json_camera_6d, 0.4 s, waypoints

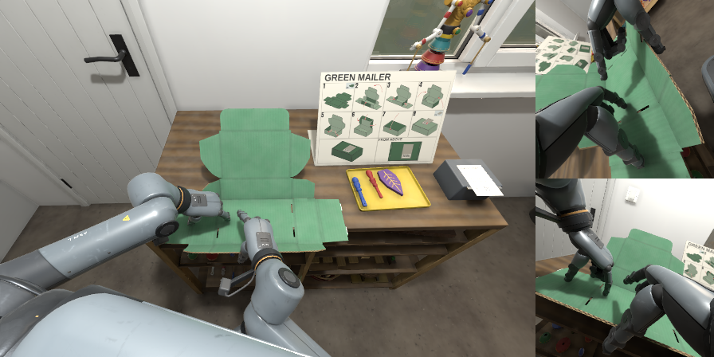R -63 148 606, -36 26 89, 3 -96 29, 71, tips 17 -13 122, 29 106 124, 6 44 75, -13 40 66. L -167 115 671, -15 44 88, -95 17 -25, 59, tips 17 6 124, 28 -97 125, 6 -44 75, -13 -40 67. Base. Head 15 52. Camera 1405, 0 -62 -79
{"right": {"position": [-0.063, 0.148, 0.606], "rotation": [-0.931, -0.135, -0.338, 0.032, -0.956, 0.293], "gripper": 0.071, "thumb": [0.017, -0.013, 0.122], "index": [0.029, 0.106, 0.124], "middle": [0.006, 0.044, 0.075], "ring": [-0.013, 0.040, 0.066]}, "left": {"position": [-0.167, 0.115, 0.671], "rotation": [0.258, 0.881, -0.397, -0.954, 0.168, -0.247], "gripper": 0.059, "thumb": [0.017, 0.006, 0.124], "index": [0.028, -0.097, 0.125], "middle": [0.006, -0.044, 0.075], "ring": [-0.013, -0.040, 0.067]}, "base": [0.000, 0.000, 0.000], "head": [0.262, 0.908]}

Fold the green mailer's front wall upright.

{"right": {"position": [-0.061, 0.124, 0.619], "rotation": [-0.913, -0.244, -0.328, 0.049, -0.862, 0.504], "gripper": 0.071, "thumb": [0.017, -0.013, 0.122], "index": [0.029, 0.106, 0.124], "middle": [0.006, 0.044, 0.075], "ring": [-0.013, 0.040, 0.067]}, "left": {"position": [-0.169, 0.121, 0.677], "rotation": [0.254, 0.880, -0.403, -0.950, 0.149, -0.274], "gripper": 0.061, "thumb": [0.017, 0.006, 0.124], "index": [0.028, -0.102, 0.124], "middle": [0.006, -0.044, 0.075], "ring": [-0.013, -0.040, 0.067]}, "base": [0.000, 0.000, 0.000], "head": [0.263, 0.908]}
